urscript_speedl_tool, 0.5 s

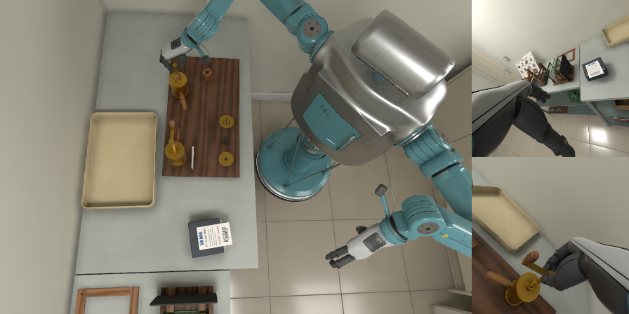R -133 933 614, -1 100 0, -100 -1 -7, 8, tips 13 38 124, 21 57 125, 5 63 125. L 366 804 10, 0 100 0, 76 0 65, 96, tips 15 12 123, 21 -106 124, 4 -106 125. Base. Camera 1142, 8 95 29, 100 -9 0

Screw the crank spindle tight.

speedl(in_tool([0.000, 0.007, 0.000, 0.00, 0.01, 0.71]), a=5) # right
rq_move(255) # right
set_thumb([0.003, 0.000, -0.001]) # right
set_index([0.000, 0.003, 0.001]) # right
set_middle([0.000, 0.000, 0.000]) # right
speedl(in_tool([0.000, 0.000, 0.000, 0.00, 0.00, 0.00]), a=5) # left
rq_move(0) # left
set_thumb([0.000, 0.000, 0.000]) # left
set_index([0.000, 0.000, 0.000]) # left
set_middle([0.000, 0.000, 0.000]) # left
set_base([0.000, 0.000, 0.000])
